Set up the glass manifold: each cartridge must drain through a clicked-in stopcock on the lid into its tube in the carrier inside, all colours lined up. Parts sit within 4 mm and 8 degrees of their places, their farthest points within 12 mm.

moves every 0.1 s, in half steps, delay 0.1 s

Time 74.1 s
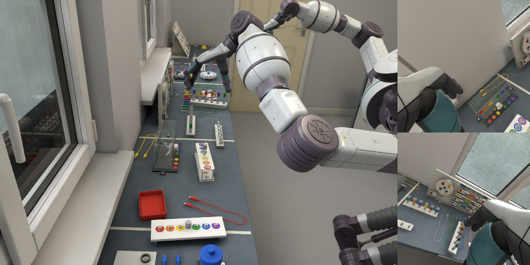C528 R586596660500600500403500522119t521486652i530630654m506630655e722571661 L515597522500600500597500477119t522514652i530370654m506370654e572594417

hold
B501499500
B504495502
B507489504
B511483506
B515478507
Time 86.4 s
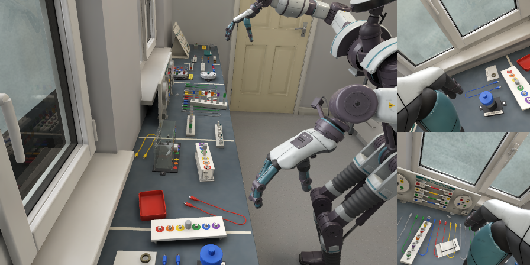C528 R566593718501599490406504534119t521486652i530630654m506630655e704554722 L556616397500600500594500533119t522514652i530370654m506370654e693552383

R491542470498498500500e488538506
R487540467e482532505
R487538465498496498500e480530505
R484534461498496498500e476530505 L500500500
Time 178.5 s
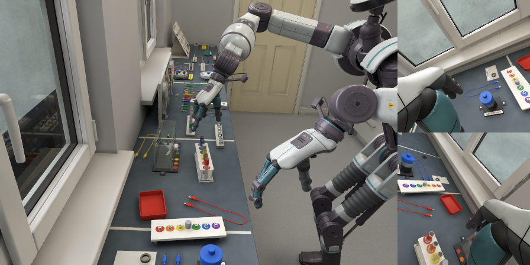C528 R515638529500600501425500434084t522487652i522627654m508555594e576552649 L556616397500600500594500533119t522514652i530370654m506370654e693552383

hold
R500518500t500508502i500498501
R500540500t500512502i500495502
R500566500t500514501i500492501e492534494
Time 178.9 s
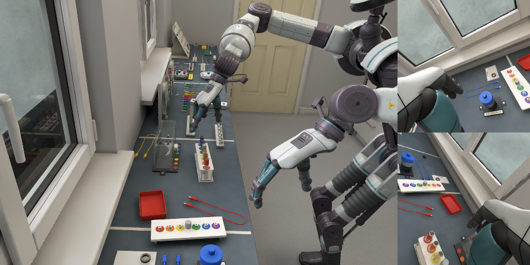C528 R515640529500600501425500434080t522490653i522628653m509554593e576552649 L556616397500600500594500533119t522514652i530370654m506370654e693552383

R500576500t500512500i500490501e492538492
R500570502t499511500i499491500e494536496
R500546500498500500500t499510500i499493499
R502524500t500511500i500493499
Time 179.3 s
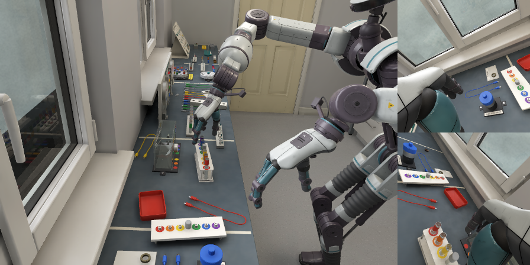C528 R515653529500600500425501434060t522505653i522615656m509554593e575560647 L555616397500600500594500533119t522514652i530370654m506370654e693552383

R500506500t500511500i500492499
R500500500t500511500i500491500
Rt500509500i500490500
Rt500508500i500489500
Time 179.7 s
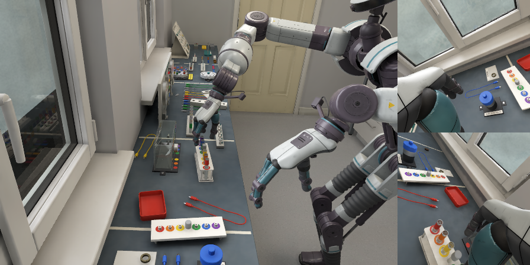C528 R515656529500600500425500434039t521520653i521604655m509554593e574562647 L556616397500600500594500533119t522514652i530370654m506370654e693552383

Rt500508500i500489500
Rt500508500i501489500
Rt500509500i501489500
Rt500502500i501493500
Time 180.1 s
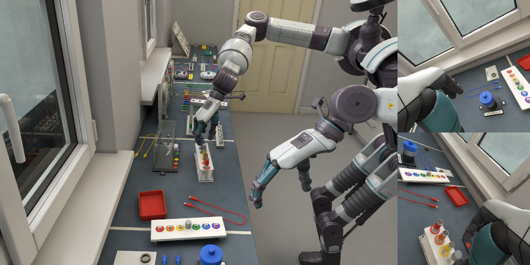C528 R515656529500600500425500434022t521530653i522590655m509554593e574563647 L556616397500600500594500533119t522514652i530370654m506370654e693552383

Rt500503500i500495500
Rt501500500i500499500
R500502500t501505499i501495499m500500499
R498508500t500502500i500498500m499500500
R496510500502500502500t500503499i500497499
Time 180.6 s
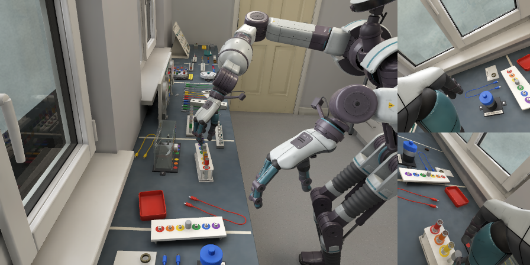C528 R515656529500600500425500434015t522534653i523583655m509554592e574563647 L556616397500600500594500533119t522514652i530370654m506370654e693552383

R498508500t500499500i500501500m500500501
Rt500501500i500499500
Rt500505499i501495499m500500498
Rt501510498i502490498m500499496
